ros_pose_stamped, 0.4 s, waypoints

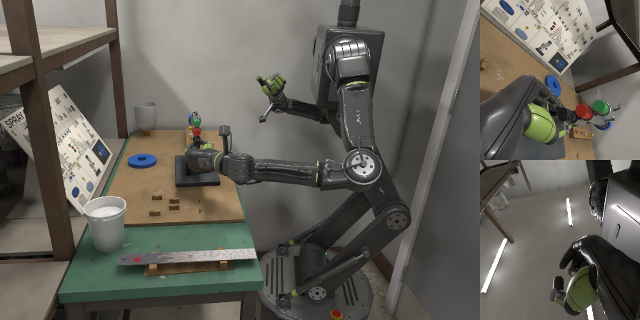R 289 -51 306, 64 30 70, -51 85 10, 5, tips 18 33 106, 18 62 108, 7 44 74, -10 40 66, -21 39 59. L 454 255 143, 24 -97 1, -94 -23 25, 7, tips 16 -31 124, 15 -61 125, 7 -45 63, -10 -43 56, -22 -42 51. Base. Camera 242 1243 534, 7 -91 -40, -99 -10 4
right_pose: {position: {x: 0.2891, y: -0.0513, z: 0.3060}, orientation: {x: -0.057, y: 0.381, z: 0.264, w: 0.884}}
right_gripper: {position: 0.0048}
right_thumb: {thumb_x: 0.0175, thumb_y: 0.0329, thumb_z: 0.1062}
right_index: {index_x: 0.0181, index_y: 0.0616, index_z: 0.1082}
right_middle: {middle_x: 0.0065, middle_y: 0.0440, middle_z: 0.0743}
right_ring: {ring_x: -0.0099, ring_y: 0.0400, ring_z: 0.0658}
right_little: {little_x: -0.0210, little_y: 0.0389, little_z: 0.0594}
left_pose: {position: {x: 0.4541, y: 0.2554, z: 0.1433}, orientation: {x: 0.605, y: -0.358, z: 0.501, w: 0.505}}
left_gripper: {position: 0.0069}
left_thumb: {thumb_x: 0.0158, thumb_y: -0.0310, thumb_z: 0.1239}
left_index: {index_x: 0.0154, index_y: -0.0609, index_z: 0.1255}
left_middle: {middle_x: 0.0066, middle_y: -0.0449, middle_z: 0.0626}
left_ring: {ring_x: -0.0100, ring_y: -0.0433, ring_z: 0.0558}
left_little: {little_x: -0.0219, little_y: -0.0420, little_z: 0.0508}
base: {forward: 0.0000, left: 0.0000, turn_left: 0.000}

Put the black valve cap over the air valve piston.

right_pose: {position: {x: 0.2892, y: -0.0513, z: 0.3059}, orientation: {x: -0.058, y: 0.381, z: 0.264, w: 0.884}}
right_thumb: {thumb_x: 0.0180, thumb_y: 0.0327, thumb_z: 0.1063}
right_index: {index_x: 0.0180, index_y: 0.0620, index_z: 0.1082}
right_middle: {middle_x: 0.0065, middle_y: 0.0441, middle_z: 0.0745}
right_little: {little_x: -0.0207, little_y: 0.0389, little_z: 0.0595}
left_pose: {position: {x: 0.4550, y: 0.2518, z: 0.1432}, orientation: {x: 0.605, y: -0.358, z: 0.501, w: 0.505}}
left_gripper: {position: 0.0000}
left_thumb: {thumb_x: 0.0164, thumb_y: -0.0402, thumb_z: 0.1215}
left_index: {index_x: 0.0166, index_y: -0.0517, index_z: 0.1228}
left_middle: {middle_x: 0.0065, middle_y: -0.0444, middle_z: 0.0631}
left_ring: {ring_x: -0.0099, ring_y: -0.0429, ring_z: 0.0558}
left_little: {little_x: -0.0215, little_y: -0.0419, little_z: 0.0510}
